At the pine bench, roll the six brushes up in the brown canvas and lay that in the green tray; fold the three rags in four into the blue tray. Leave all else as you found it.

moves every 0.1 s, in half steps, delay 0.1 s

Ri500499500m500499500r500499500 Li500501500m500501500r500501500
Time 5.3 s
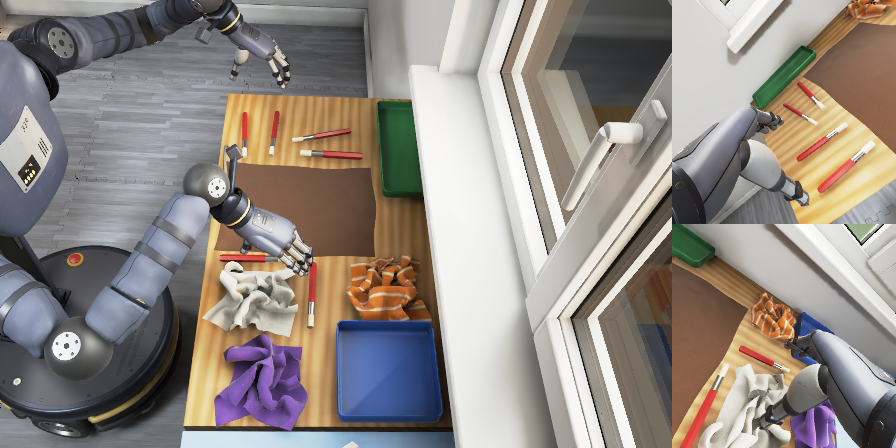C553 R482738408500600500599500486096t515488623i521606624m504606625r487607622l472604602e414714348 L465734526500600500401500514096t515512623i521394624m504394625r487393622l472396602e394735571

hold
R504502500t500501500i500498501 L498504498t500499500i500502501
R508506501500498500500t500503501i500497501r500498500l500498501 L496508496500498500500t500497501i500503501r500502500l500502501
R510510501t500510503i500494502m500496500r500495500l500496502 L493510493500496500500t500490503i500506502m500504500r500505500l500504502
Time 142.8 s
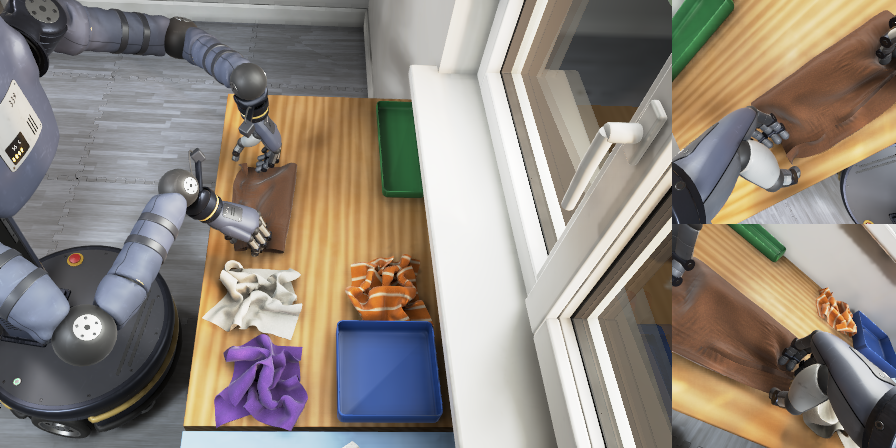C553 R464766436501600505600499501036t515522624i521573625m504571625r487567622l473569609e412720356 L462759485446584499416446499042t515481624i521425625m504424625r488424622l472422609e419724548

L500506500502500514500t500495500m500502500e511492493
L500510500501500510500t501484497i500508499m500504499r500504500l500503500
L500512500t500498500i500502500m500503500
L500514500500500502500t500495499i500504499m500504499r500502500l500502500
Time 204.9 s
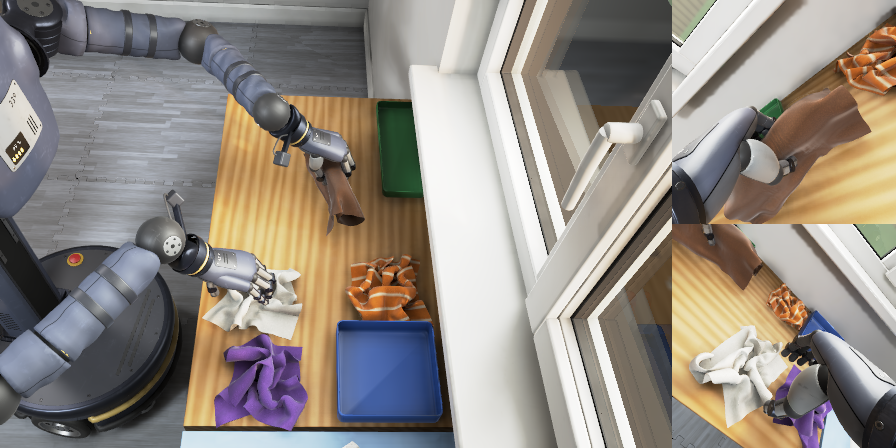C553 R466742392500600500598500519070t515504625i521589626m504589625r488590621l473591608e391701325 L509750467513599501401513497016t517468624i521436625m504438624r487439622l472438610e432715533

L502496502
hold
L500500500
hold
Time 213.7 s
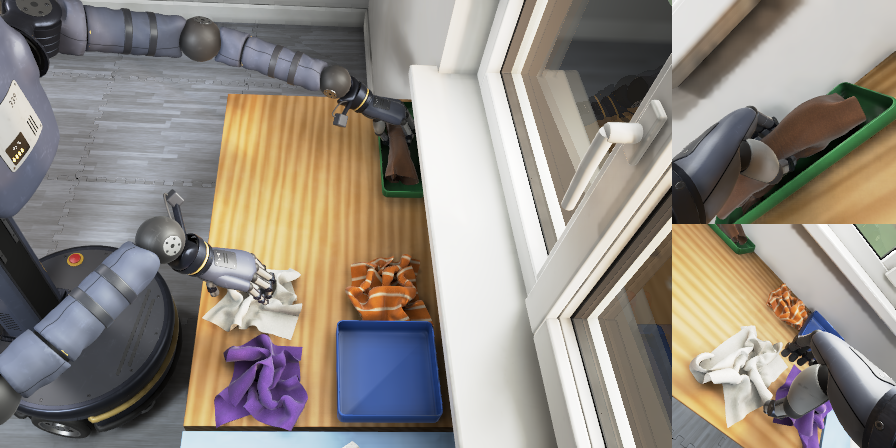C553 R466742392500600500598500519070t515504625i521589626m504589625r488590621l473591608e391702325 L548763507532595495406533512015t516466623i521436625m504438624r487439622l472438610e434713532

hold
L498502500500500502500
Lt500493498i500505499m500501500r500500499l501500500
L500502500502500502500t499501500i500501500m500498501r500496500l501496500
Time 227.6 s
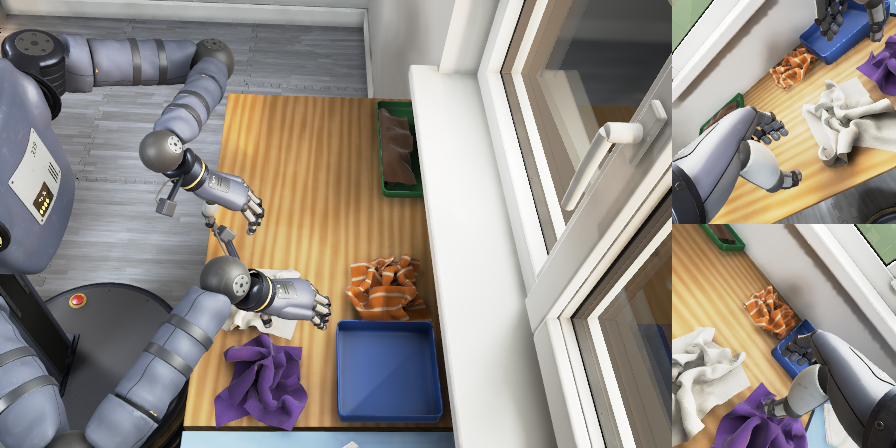C553 R491742379500600500595500533070t515504625i521589626m504589625r488590621l473591608e426702302 L459743424501600500400501498049t515483625i521420625m504418625r487416622l473415609e444707506

L488520413500496500500t499504500i500499500m500502500e536444404
L488520413500496498500t500501500i500501500m500504500r500504500l500503500e524474403
L489520415500496498500m500502500e512506406
L487522421m500501500l500502500e503518413
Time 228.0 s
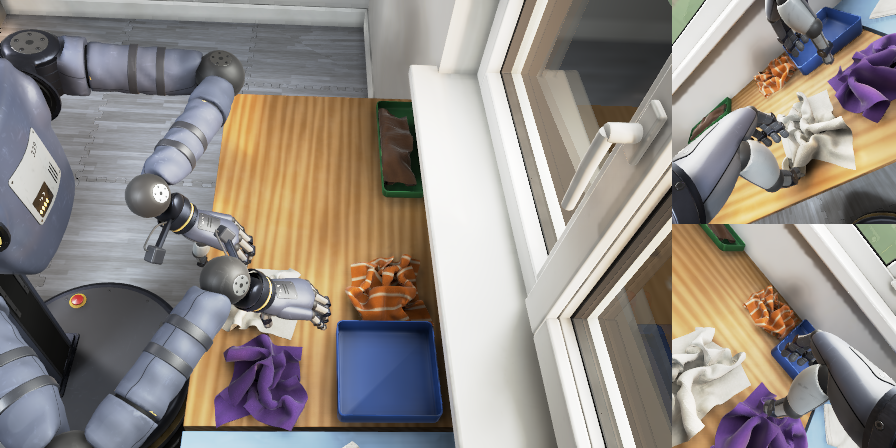C553 R491742379500600500595500533070t515504625i521589626m504589625r488590621l473591608e426702302 L457748405501600501400501495048t515484624i521421625m504421625r487420622l473418609e452697484

L489528439500498500500t500495500i500503500m500501500e499516434
L493532456498498498500t500499500i500501500e495522454
L495536474e495522476
L497540490
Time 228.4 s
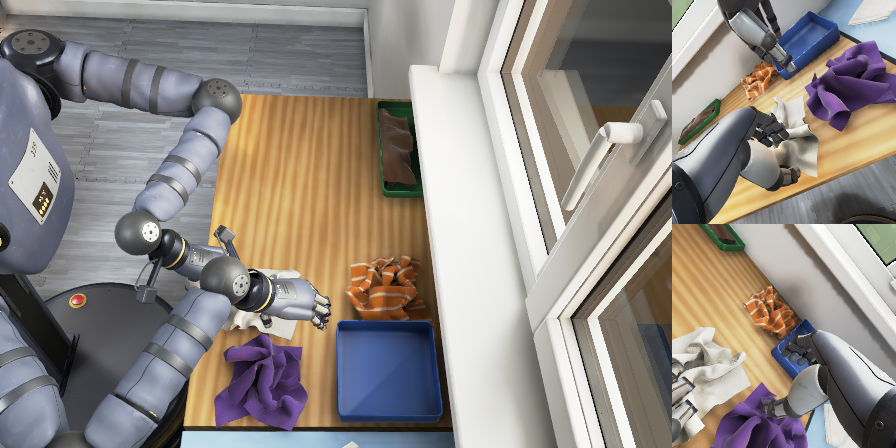C553 R491742379500600500595500533070t515504625i521589626m504589625r488590621l473591608e426702302 L455754392502600500400502493045t515482625i521423625m504422625r487421622l473420609e452701469

L498538496500500500500
L500534498
L500526498
L500522500
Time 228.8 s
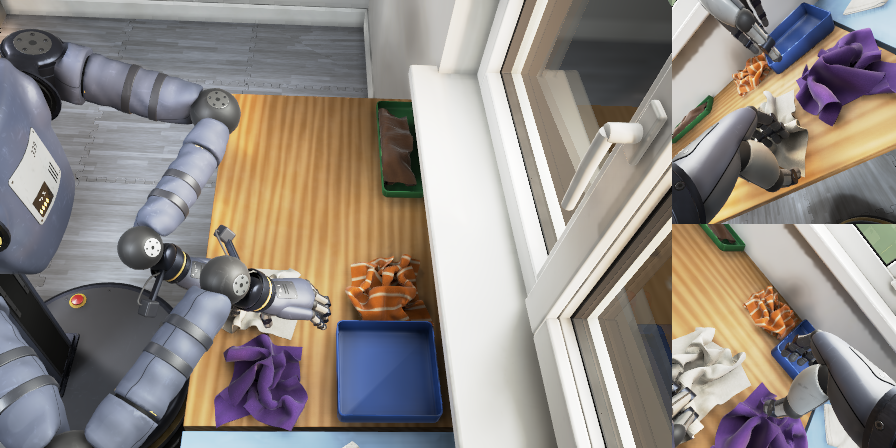C553 R491742379500600500595500533070t515504625i521589626m504589625r488590621l473591608e426702302 L455762391502600500400502493046t515483625i521423625m504423625r487421622l473420609e451706467

L500518500
L500514500
L498510500
L498506500
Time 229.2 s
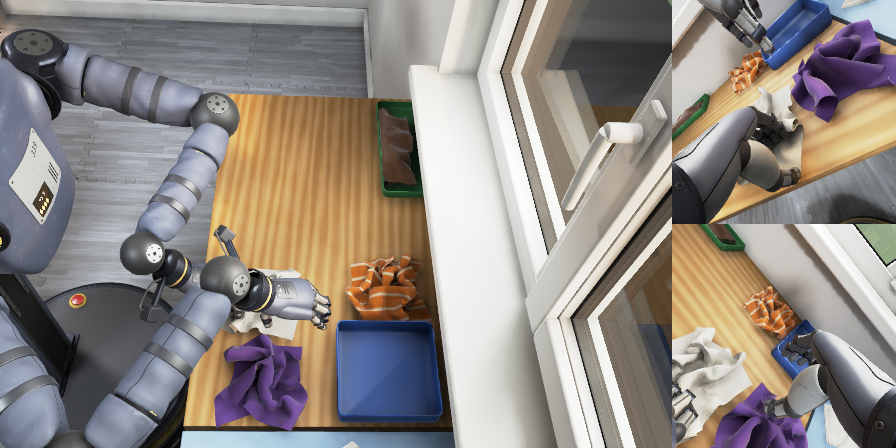C553 R491742379500600500595500533070t515504625i521589626m504589625r488590621l473591608e426702302 L455766391502600500400502493046t515483625i521423625m504423625r487421622l473420609e450708467

L500504500
Lt500501500
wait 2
Lt501495500i500505500m500505500r500505500l500505500
hold
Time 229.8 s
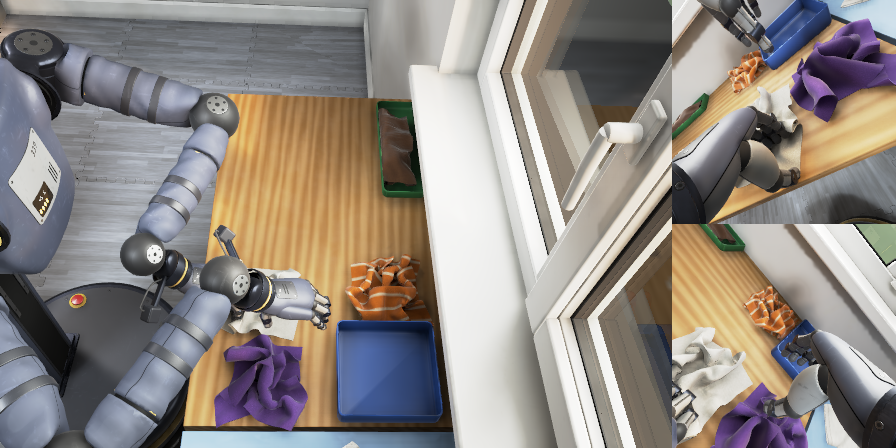C553 R491742379500600500595500533070t515504625i521589626m504589625r488590621l473591608e426702302 L455766391502600500400502493046t514483624i521423625m504423625r487422622l473420609e450709467

Li500505500m500505500r500505500l500505500
Lt500496500i500505500m500505500r500505500l500505500
Lt500496500i500505500m500505500r500505500l500505500
L500504502t500496500i500505500m500505500r500505500l500505500
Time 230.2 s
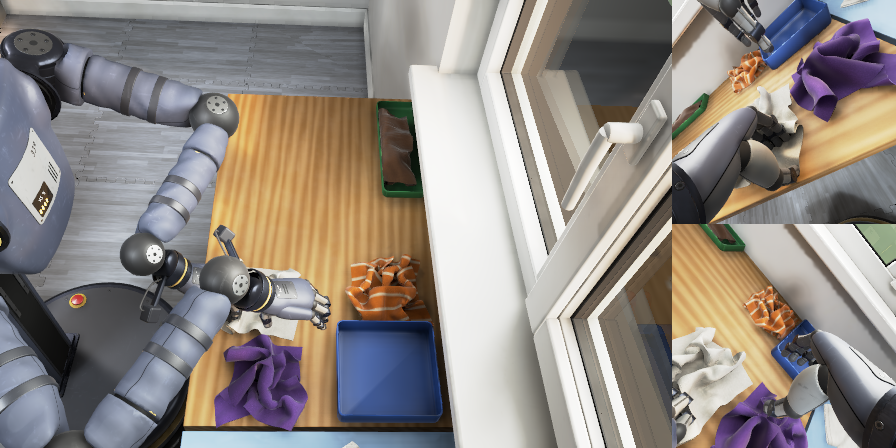C553 R491742379500600500595500533070t515504625i521589626m504589625r488590621l473591608e426702302 L455766391502600500400502493036t515480624i521430625m504430626r487429622l473427609e450709467

Lt500495500i500505500m500505500r500505500l500505500
Lt500495500i500505500m500505500r500505500l500505500
Lt500494500i500505500m500506500r500505500l500505500
Lt501494500i500505500m500506500r500505500l500505500
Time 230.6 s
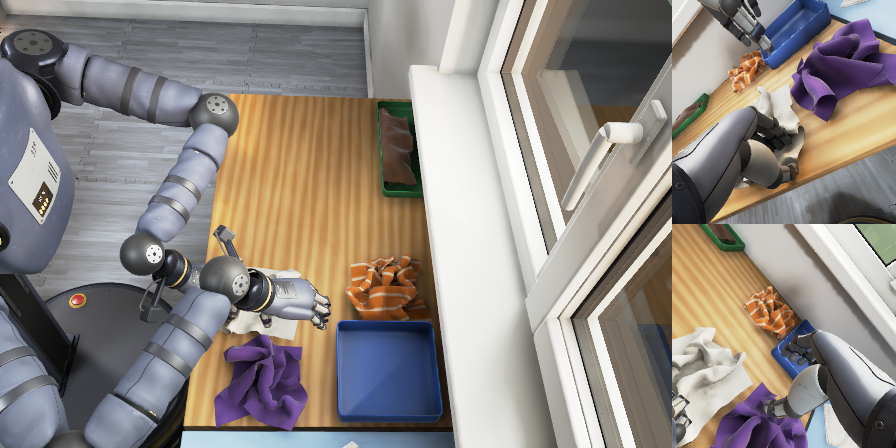C553 R491742379500600500595500533070t515504625i521589626m504589625r488590621l473591608e426702302 L455766391502600500400502493026t514477625i521436626m504436626r487435622l473433609e450709467

Lt501494500i500505500m500506500r500505500l500505500
Lt501493500i500506500m500506500r500505500l500505500
Lt501493500i500506500m500506500r500506500l500505500
Lt500493500i500506500m500506500r500506500l500505500
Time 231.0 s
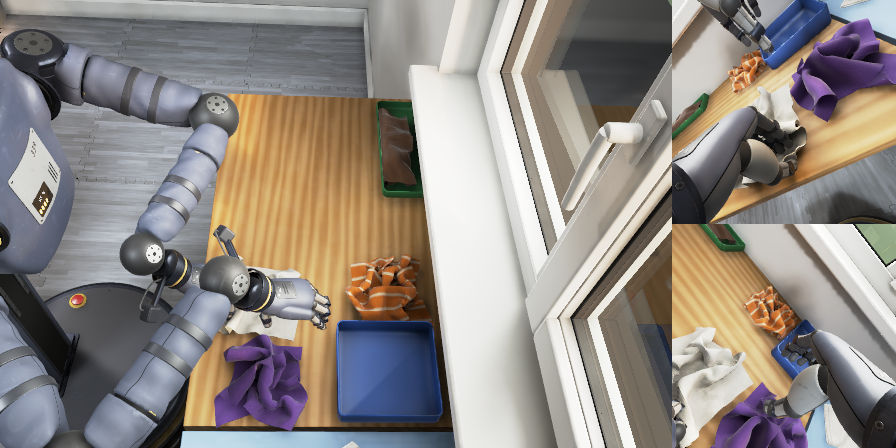C553 R491742379500600500595500533070t515504625i521589626m504589625r488590621l473591608e426702302 L455766391502600500400502493014t515471625i521442626m504443626r487441622l473439609e450709467

Lt500493500i500506500m500506500r500506500l500505500
Lt500493499i500506499m500506499r500506500l500505500
Lt501492499i500507498m500506499r500506500l500505500
Lt501492499r500505500l500505500
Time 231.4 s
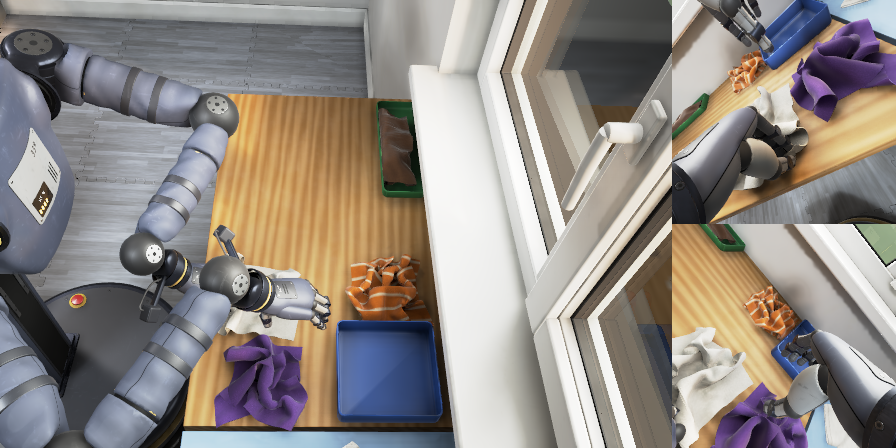C553 R491742379500600500595500533070t515504625i521589626m504589625r488590621l473591608e426702302 L455766391502600500400502493001t514465625i521449626m504450626r487449622l473446609e450709467

L500504502t501490497m500503499l500505500
L500504502t503474490i498512495m501507496
Lt505462481i497520491m501511494
Lt506458478i497522489m501512493
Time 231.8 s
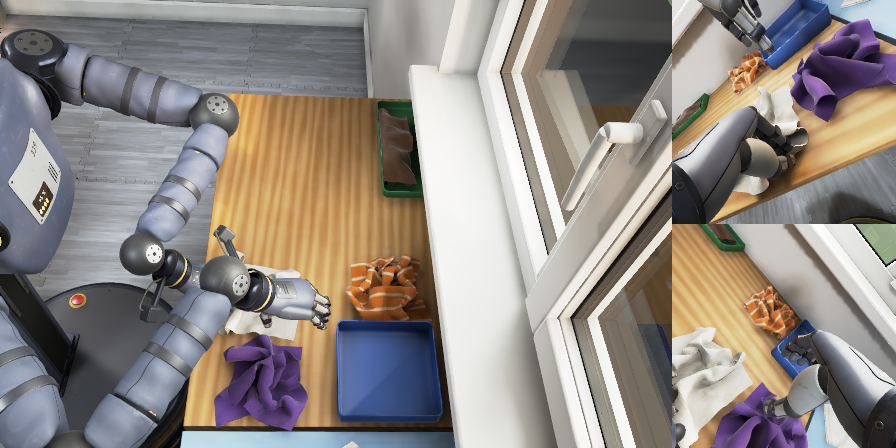C553 R491742379500600500595500533070t515504625i521589626m504589625r488590621l473591608e426702302 L455766391502600500400502493000t514464625i521450625m504450626r487453622l473451609e450709467

hold
Li497522489
Lm500513493
hold
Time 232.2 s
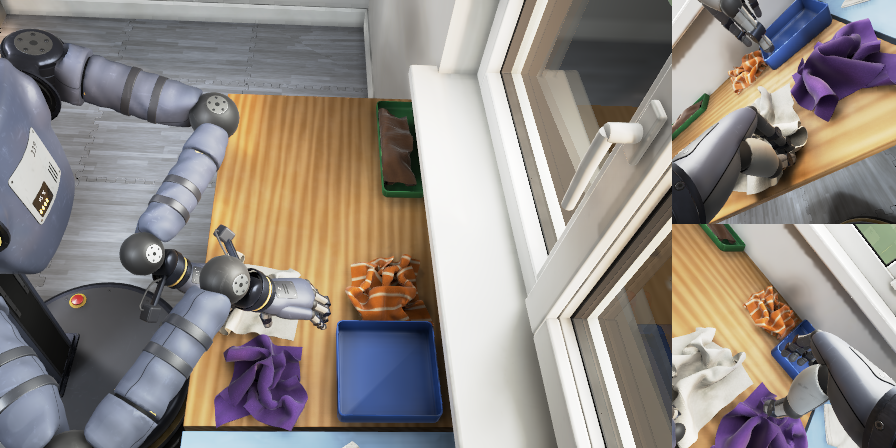C553 R491742379500600500595500533070t515504625i521589626m504589625r488590621l473591608e426702302 L455766391502600500400502493000t516463625i522450626m506450626r487453622l473451609e450709467

L500504500
Lt505459478i496524488m503511494
hold
L500500500
L500498502t505459477
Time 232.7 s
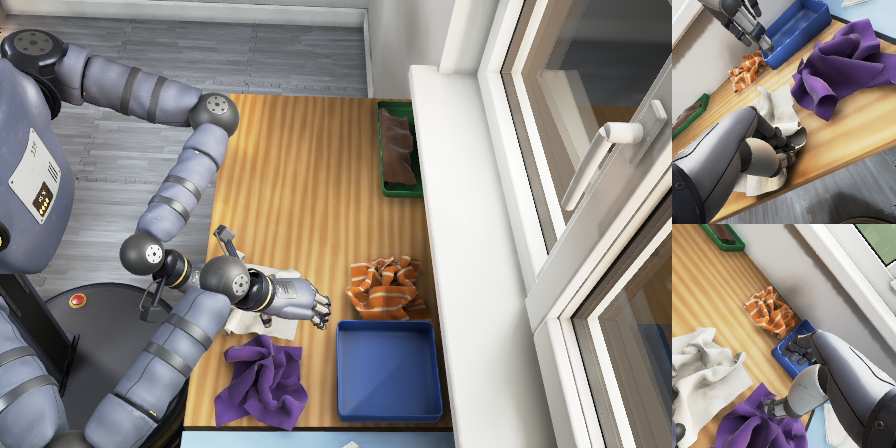C553 R491742379500600500595500533070t515504625i521589626m504589625r488590621l473591608e426702302 L455766391502600500400502493000t516462625i522449626m503453625r487453622l473451609e450709467

L500496502500502500500
L498488504500504500500
L498482504500504500500
L499478508500506500500
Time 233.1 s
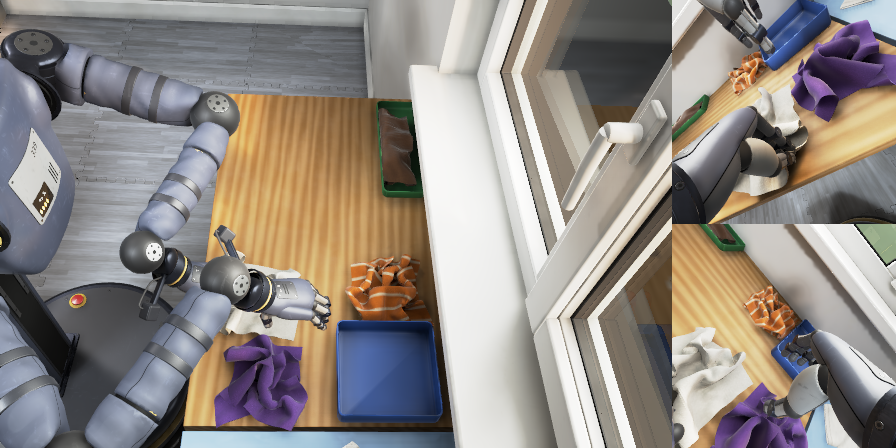C553 R491742379500600500595500533070t515504625i521589626m504589625r488590621l473591608e426702302 L455765392502600500400502495000t516462625i522449626m503453625r487453622l473451609e450708468

L499474512500508500500
L498474520500512500500
L497478530500520498500
L496480541500524496500
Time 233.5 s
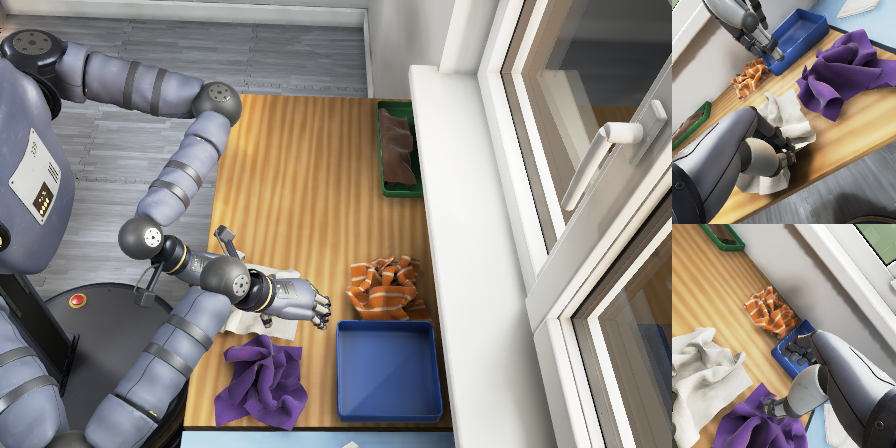C553 R491742379500600500595500533070t515504625i521589626m504589625r488590621l473591608e426702302 L454760394502600500400502501000t516461625i522449626m503453625r487453622l473451609e451705472

L497480549500526496500e500472570
L498480551500528496500e496466577
L497480549500530496500m502511494
L497482547500528496500
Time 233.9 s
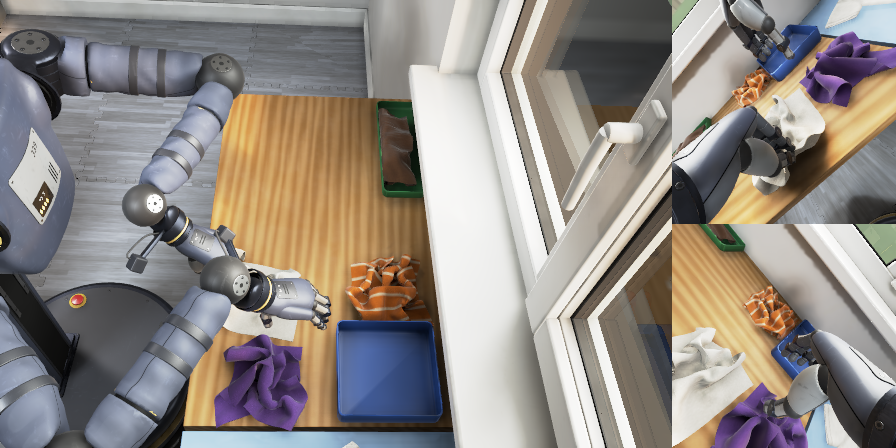C553 R491742379500600500595500533070t515504625i521589626m504589625r488590621l473591608e426702302 L454755404505600499402505521000t516461625i522449626m503453625r487453622l473451609e451699487

L497484543498524496500
L497486530498518498500
L498492518500512500500
L499496508
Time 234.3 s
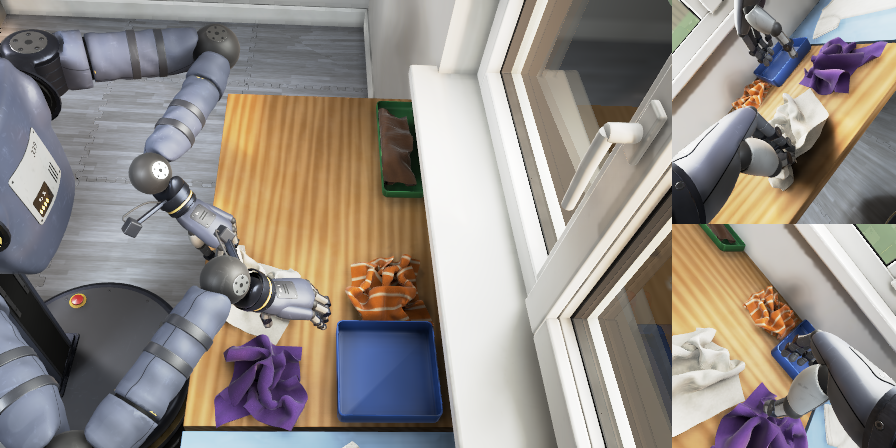C553 R491742379500600500595500533070t515504625i521589626m504589625r488590621l473591608e426702302 L453752413507600496408508539000t516461625i522449626m504453626r487453622l473451609e448695502

hold
hold
hold
L501500508500502498500
